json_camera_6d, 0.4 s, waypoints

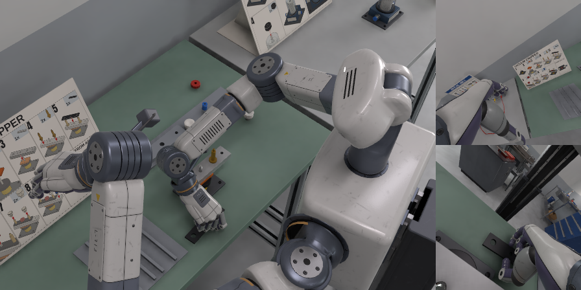R -30 208 1703, -7 64 76, 80 49 -34, 16, tips 17 25 107, 17 67 108, 6 43 68, -10 40 60, -21 39 54. L -230 88 1068, -6 64 76, 87 41 -27, 96, tips 15 12 123, 21 -106 124, 4 -106 125, -13 -107 122, -28 -104 102. Base. Camera 1435, 6 -64 -76
{"right": {"position": [-0.030, 0.208, 1.703], "rotation": [0.590, -0.593, 0.548, 0.805, 0.487, -0.340], "gripper": 0.016, "thumb": [0.017, 0.025, 0.107], "index": [0.017, 0.067, 0.108], "middle": [0.006, 0.043, 0.068], "ring": [-0.010, 0.040, 0.060], "little": [-0.021, 0.039, 0.054]}, "left": {"position": [-0.230, 0.088, 1.068], "rotation": [0.489, -0.649, 0.583, 0.870, 0.409, -0.274], "gripper": 0.096, "thumb": [0.015, 0.012, 0.123], "index": [0.021, -0.106, 0.124], "middle": [0.004, -0.106, 0.125], "ring": [-0.013, -0.107, 0.122], "little": [-0.028, -0.104, 0.102]}, "base": [0.000, 0.000, 0.000]}

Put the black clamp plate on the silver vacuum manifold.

{"right": {"position": [-0.030, 0.203, 1.697], "rotation": [0.594, -0.591, 0.546, 0.802, 0.486, -0.347], "gripper": 0.001, "thumb": [0.017, 0.028, 0.105], "index": [0.018, 0.061, 0.105], "middle": [0.006, 0.043, 0.065], "ring": [-0.010, 0.040, 0.058], "little": [-0.021, 0.040, 0.053]}, "left": {"position": [-0.230, 0.088, 1.068], "rotation": [0.489, -0.649, 0.583, 0.870, 0.409, -0.275], "gripper": 0.096, "thumb": [0.015, 0.012, 0.123], "index": [0.021, -0.106, 0.124], "middle": [0.004, -0.106, 0.125], "ring": [-0.013, -0.107, 0.122], "little": [-0.028, -0.104, 0.102]}, "base": [0.000, 0.000, 0.000]}
